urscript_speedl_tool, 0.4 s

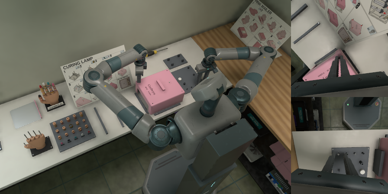R 446 1417 1126, 0 100 0, -95 0 -31, 35. L 11 1336 1054, 0 100 0, -2 0 100, 8. Base. Camera 1464, 3 82 57, 100 -4 0

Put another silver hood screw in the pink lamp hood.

speedl(in_tool([-0.005, -0.006, 0.013, 0.00, 0.00, -0.01]), a=5) # right
rq_move(214) # right
speedl(in_tool([0.000, 0.000, 0.000, 0.00, 0.00, 0.00]), a=5) # left
rq_move(255) # left
set_base([0.000, 0.000, 0.000])
